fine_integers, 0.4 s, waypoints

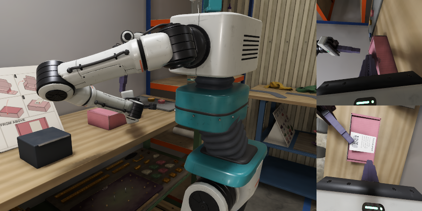R 558 -74 132, -1 17 -99, 100 4 0, 0. L 463 2 88, 77 -62 -18, -23 -1 -97, 0. Base. Camera -267 742 361, 57 -78 -26, -80 -59 1
55789,-7447,13189,-20866,-21731,-1806,0,46255,206,8847,-10573,18265,-16450,26,0,0,0

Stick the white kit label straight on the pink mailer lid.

55789,-7462,13188,-20866,-21723,-1808,0,46122,251,8252,-10580,18302,-16420,13,2,-1,0
